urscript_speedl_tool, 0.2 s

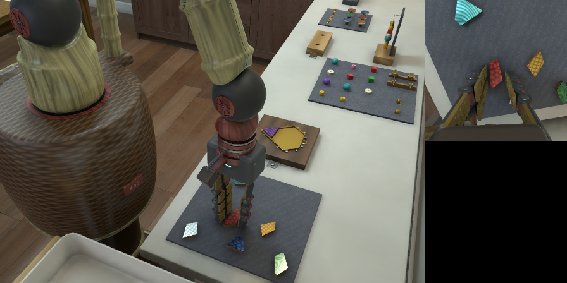R 38 610 510, 0 100 0, 82 0 -57, 31. Camera 640, 0 64 77, 100 0 0

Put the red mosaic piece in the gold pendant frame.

speedl(in_tool([0.000, 0.000, 0.000, 0.00, 0.00, 0.00]), a=5)
rq_move(222)
